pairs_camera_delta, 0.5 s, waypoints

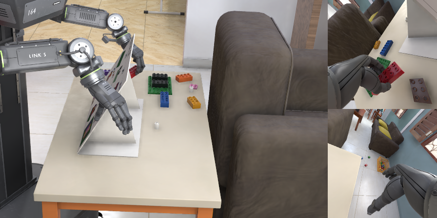R -132 36 1418, -5 89 45, 88 26 -40, 81, tips 13 -10 103, 18 89 104, 3 90 105, -11 90 102, -24 88 86. L -123 -153 2169, -6 89 45, -89 -25 37, 28, tips 13 -19 104, 20 -60 105, 5 -59 105, -9 -35 49, -18 -34 44. Base. Camera 923, 5 -89 -45

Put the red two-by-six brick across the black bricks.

R: position x=+0 y=+0 z=+0 | L: position x=+91 y=+0 z=+34 rotation rx=+1.6 ry=-23.6 rz=-12.3 grip=-15 thumb thumb_x=+0 thumb_y=-10 thumb_z=-2 index index_x=+0 index_y=+5 index_z=-1 middle middle_x=+0 middle_y=+5 middle_z=-2 ring ring_x=+0 ring_y=-1 ring_z=-2 little little_x=+0 little_y=-1 little_z=-1 | base forward=+0 left=+0 turn_left=+0.0
